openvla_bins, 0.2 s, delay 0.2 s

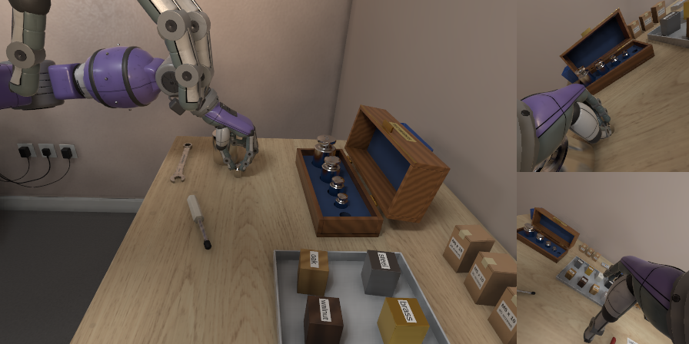R -103 -63 226, -3 86 50, 100 2 2, 96, tips 15 -12 123, 21 106 124, 4 106 125, -13 107 122. L -45 -18 719, 2 86 51, -99 7 -8, 8, tips 16 -34 124, 24 -56 125, 6 -57 126, -10 -41 60. Camera 380, 3 -86 -50

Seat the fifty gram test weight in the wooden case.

128 128 128 128 128 128 255 128 128 128 128 128 128 128 128 128 128 128 128 141 122 113 128 128 127 0 128 127 128 128 128 128 128 129 128 128 127 127
